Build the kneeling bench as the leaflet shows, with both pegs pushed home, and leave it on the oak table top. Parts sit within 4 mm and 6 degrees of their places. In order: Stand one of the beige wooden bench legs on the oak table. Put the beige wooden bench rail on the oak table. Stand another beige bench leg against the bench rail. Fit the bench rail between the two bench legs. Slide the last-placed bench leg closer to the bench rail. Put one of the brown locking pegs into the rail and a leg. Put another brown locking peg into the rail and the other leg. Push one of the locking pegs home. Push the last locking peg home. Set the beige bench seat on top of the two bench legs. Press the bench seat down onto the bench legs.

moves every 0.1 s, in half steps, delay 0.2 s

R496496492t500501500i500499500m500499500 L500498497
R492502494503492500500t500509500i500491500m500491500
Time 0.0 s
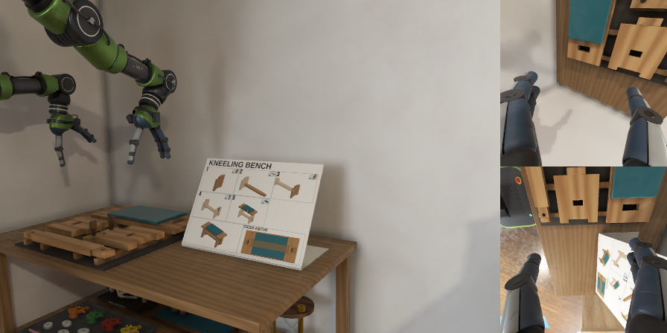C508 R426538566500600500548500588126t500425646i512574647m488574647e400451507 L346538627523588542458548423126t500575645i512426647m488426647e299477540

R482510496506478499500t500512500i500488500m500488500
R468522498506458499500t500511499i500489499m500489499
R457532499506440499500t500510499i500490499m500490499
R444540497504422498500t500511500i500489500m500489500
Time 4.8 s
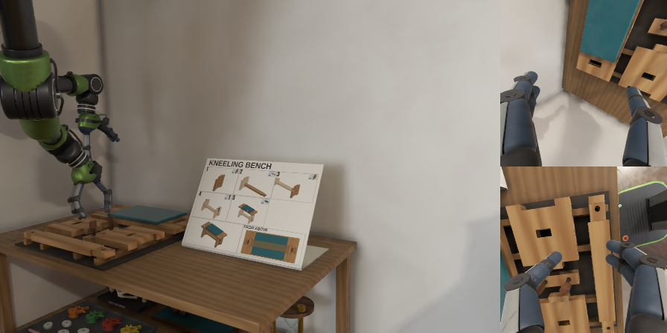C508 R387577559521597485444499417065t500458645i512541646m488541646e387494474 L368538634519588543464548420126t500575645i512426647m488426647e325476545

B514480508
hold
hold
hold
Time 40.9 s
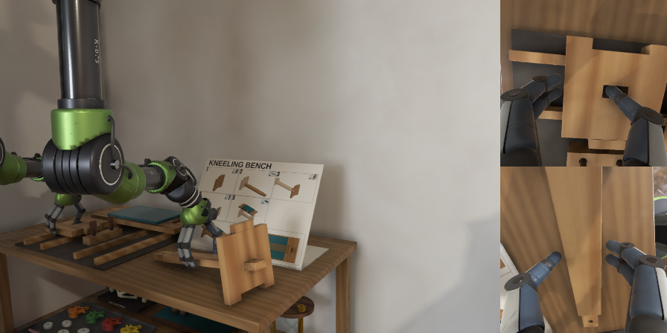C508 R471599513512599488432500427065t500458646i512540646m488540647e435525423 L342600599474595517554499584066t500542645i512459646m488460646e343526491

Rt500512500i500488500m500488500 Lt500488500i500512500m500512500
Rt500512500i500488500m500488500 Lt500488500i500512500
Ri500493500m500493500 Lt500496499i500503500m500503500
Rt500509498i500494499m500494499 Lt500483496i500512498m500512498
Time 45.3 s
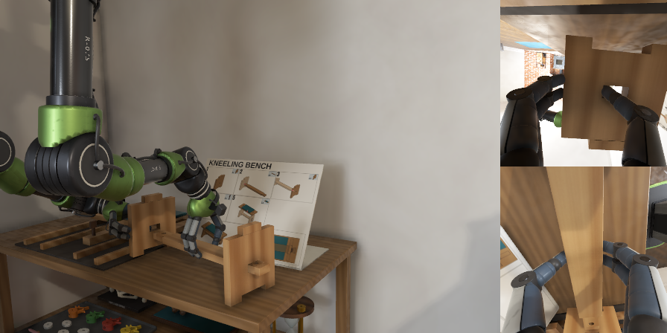C508 R473592511500600500432500427043t500471644i512531646m488531646e432525417 L421589543569533436568500573050t500533644i512466646m488466646e346525497

hold
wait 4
L503502490498500496500
L507506485495500493500
L508512483
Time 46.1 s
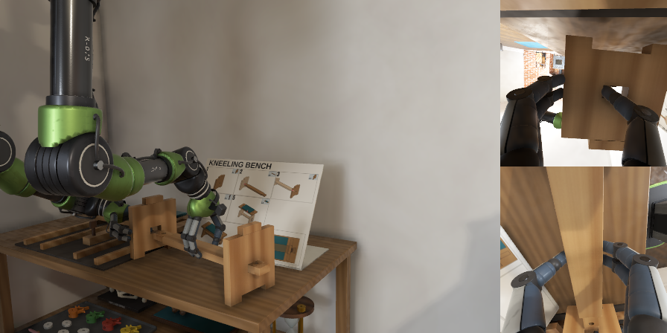C508 R473592511500600500432500426043t500471644i512531646m488531646e432525417 L421590543569533436568500573050t500533644i512466646m488466646e346525497

L505514491
L501514496500500497500
L501512498
L500508500
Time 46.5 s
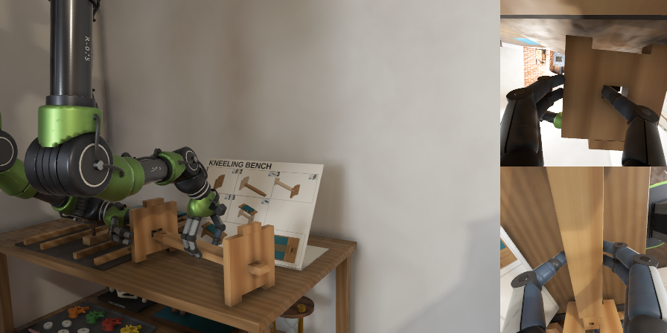C508 R473592511500600500432500426043t500471644i512531646m488531646e432525417 L422592541570530435568500573050t500533644i512466646m488466646e346525499

L500508497t500474492i500523494m500523494
Lt500491499i500508499m500508499
Rt500533487i500469489 Lt500501500i500499500m500499500
Lt500502500i500498500m500498500
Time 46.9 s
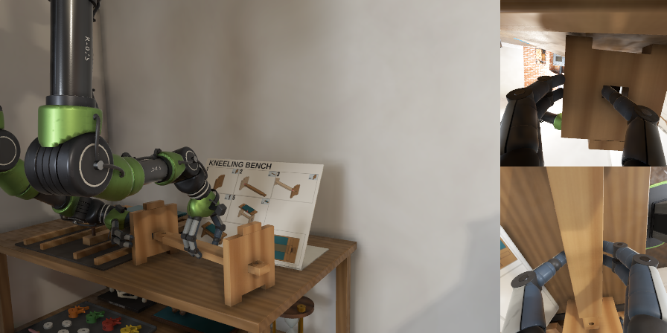C508 R473592511500600500432500427043t500471644i512531646m488531646e432524417 L422593541570529435568500573051t500534645i512466646m488466646e347525500

Lt500503500i500497500m500497500
L498500499t500503500i500496500m500496500
Lt500506500i500495500m500495500
Lt500507501
Lt500507501i500498500m500498500
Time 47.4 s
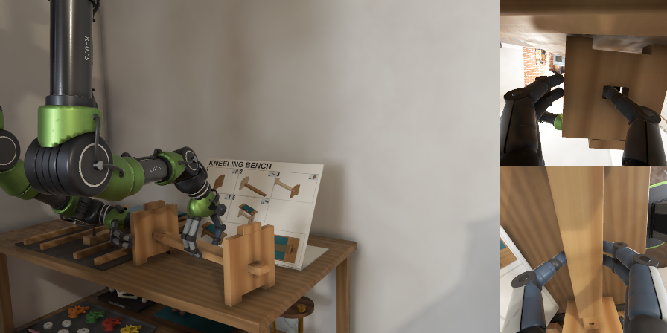C508 R472592511500600500432500426043t500471644i512531646m488531646e432525417 L422594541570529435568499573057t500537645i512463646m488463647e347525500

Lt500506501
hold
L496498502
L493496505t500502500
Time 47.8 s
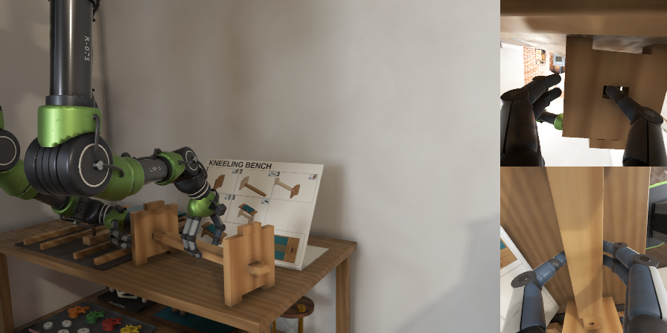C508 R472592511500600500432500426043t500471644i512531646m488531646e432525417 L422594541570529435568499573067t500544646i512459646m488459647e347525500

L490494510t500501500
L484492513502502501500
L482490516505502507500t500498500
L482490516511502511500t500497500
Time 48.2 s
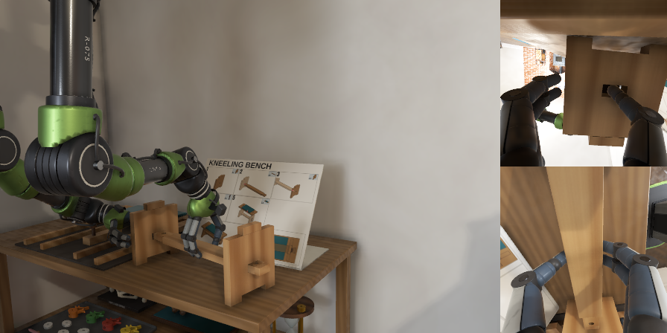C508 R473592511500600500432500427043t500471644i512531646m488531646e432525417 L421593542570529435568499573069t500545646i512459646m488459647e347525500

L494494521518502516500
L507500526521506519500
L520504533525508523500
L529506538526510525500
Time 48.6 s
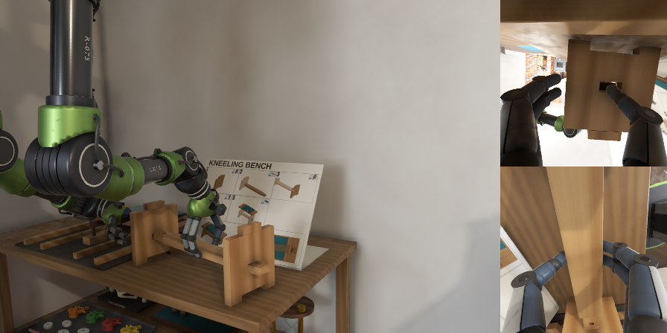C508 R472592511500600500432500427043t500471644i512531646m488531646e432525417 L419592545567538436569499572066t500543646i512459646m488459647e346525499

L531508532526510525500
L530506526524510521500
L525504520519508518500
L517504514516506512500
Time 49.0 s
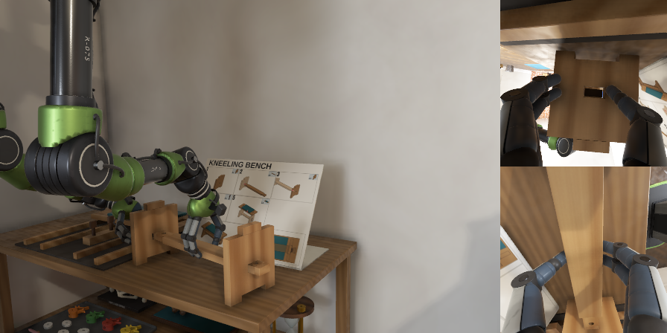C508 R473592511500600500432500427043t500471644i512531646m488531646e432525417 L423594551557555439573500568066t500542646i512459646m488459647e348525501

L511502509
hold
L502498501502500501500
hold
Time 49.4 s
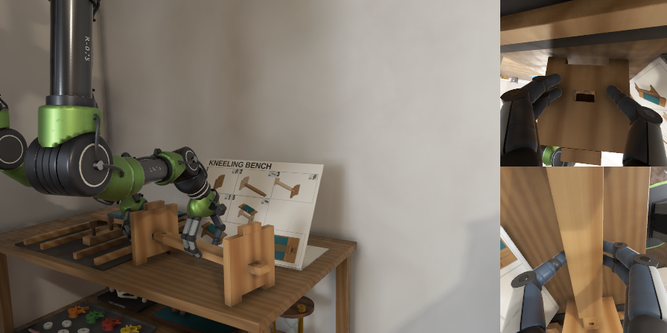C508 R473592511500600500432500427043t500471644i512531646m488531646e432525417 L426595554551563442575499566066t500542646i512459646m488459647e350525503

hold
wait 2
R498498499499500502500 L501498496
R498500499497500500500 L503498492502498501500
Rt500532488 L505496491
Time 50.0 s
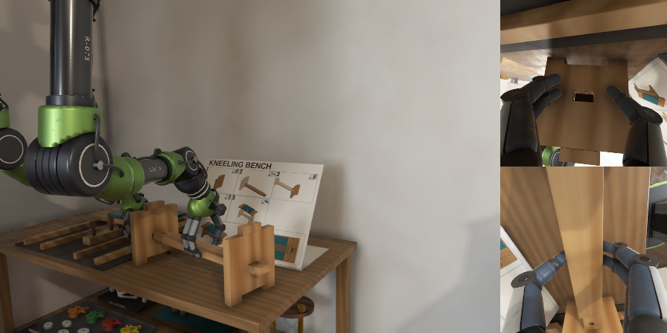C508 R473592511500600500432500427043t500471644i512531646m488531646e432525417 L426595554551564442575500566066t500542646i512459646m488459647e350525503

L506498489
L509498489
L510498487
L511498486
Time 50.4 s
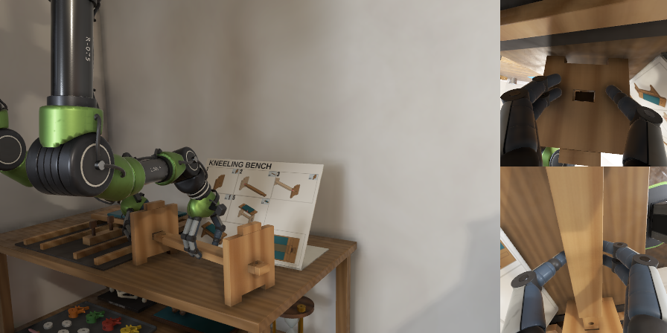C508 R472592511500600499432499427043t500470645i512531646m488531646e432525418 L427595553551564443575500566066t500542646i512459646m488459647e349525502

L512498484
L516500482
L520500478
L524500473
